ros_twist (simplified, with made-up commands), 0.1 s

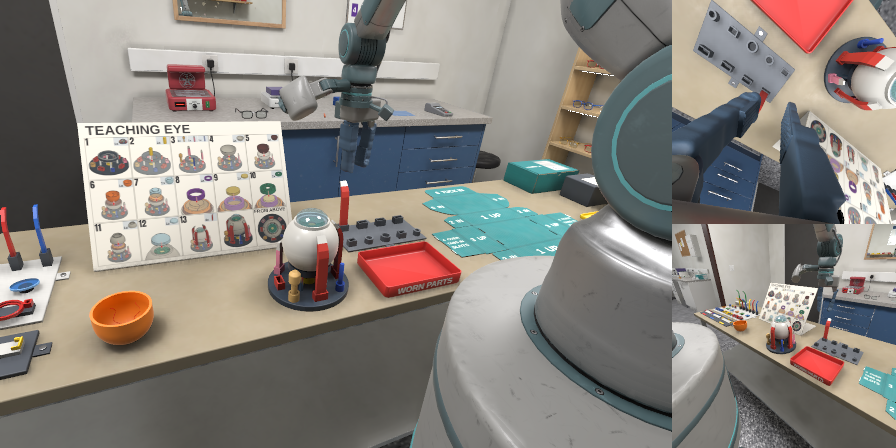R 661 -51 202, 0 1 -100, -34 94 1, 30. Base. Camera -77 342 481, 79 -40 -46, -41 -91 8

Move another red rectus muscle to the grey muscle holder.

twist: {linear: {x: -0.094, y: 0.044, z: 0.043}, angular: {x: 0.07, y: 0.03, z: 0.69}}
gripper: {position: 0.030}
cmd_vel: {linear: {x: 0.000, y: 0.000}, angular: {z: 0.00}}
